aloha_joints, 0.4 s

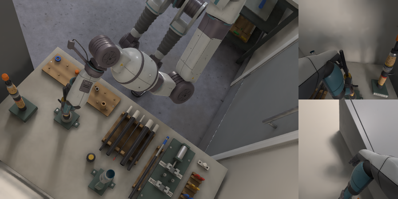R joints 90 62 -21 137 -121 78 -72, 585 -191 1483, 54 72 -43, 84 -48 25, 119, tips 21 -14 152, 30 130 154, 6 130 155. L joints 52 14 -33 118 -1 -102 75, 718 33 980, 25 -31 -92, -81 -58 -3, 9, tips 24 -36 133, 26 -76 135, 9 -56 80. Torso joints 486. Camera 930 294 1957, -41 -4 -91, -62 74 25
[0.911, 0.238, -0.572, 2.053, -0.023, -1.782, 1.314, 0.08, 0.024, -0.036, 0.133, 0.026, -0.076, 0.135, 0.009, -0.056, 0.080, 1.574, 1.077, -0.368, 2.399, -2.115, 1.362, -1.265, 1.00, 0.021, -0.014, 0.152, 0.030, 0.130, 0.154, 0.006, 0.130, 0.155, 0.486]

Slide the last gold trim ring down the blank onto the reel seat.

[0.910, 0.238, -0.572, 2.052, -0.023, -1.781, 1.315, 0.11, 0.024, -0.034, 0.133, 0.026, -0.079, 0.135, 0.009, -0.056, 0.079, 1.574, 1.077, -0.368, 2.399, -2.115, 1.362, -1.265, 1.00, 0.021, -0.014, 0.152, 0.030, 0.130, 0.154, 0.006, 0.130, 0.155, 0.486]
